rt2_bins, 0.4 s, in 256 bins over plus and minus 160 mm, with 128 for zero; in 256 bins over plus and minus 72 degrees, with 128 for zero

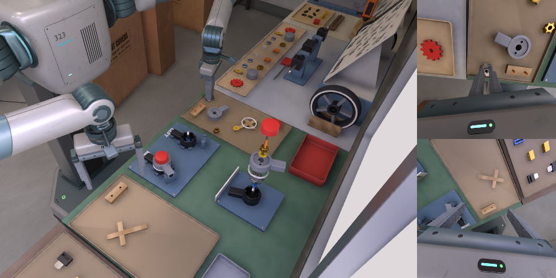R 488 -238 949, 0 0 -100, -60 -80 0, 128. L 423 325 827, 0 0 -100, 25 -97 0, 14. Base. Camera 941 -518 1642, -35 58 -74, 83 55 4

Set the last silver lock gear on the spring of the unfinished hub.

0 128 128 128 128 128 128 0 128 127 162 128 128 128 238 128 128 128
